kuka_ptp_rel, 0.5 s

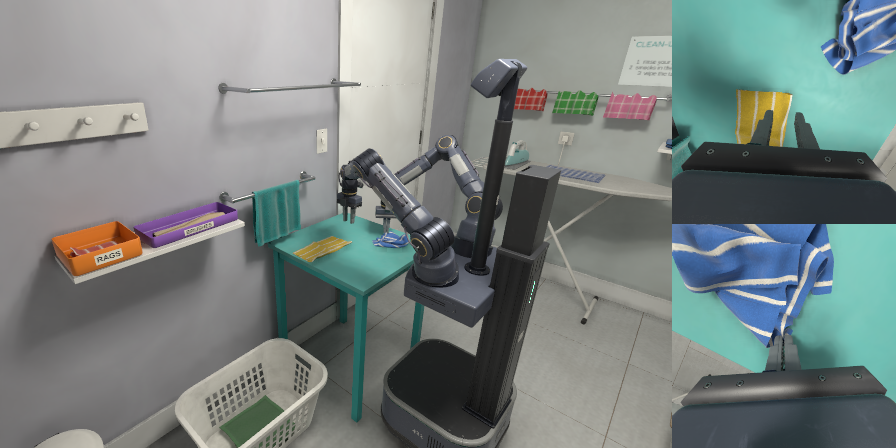R joints 15 51 27 95 -54 54 -88, 501 -168 27, -1 0 -100, 76 65 0, 2. L joints -13 58 14 65 -32 70 -52, 575 27 122, 0 0 -100, -100 -3 0, 31. Torso joints 440. Base. Camera -467 1231 796, 62 -67 -40, -73 -68 1

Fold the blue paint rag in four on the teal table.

R: PTP_REL {A1 0.44, A2 -1.15, A3 -1.08, A4 0.52, A5 0.59, A6 -0.92, A7 3.74}
R: GRIP(3.5)
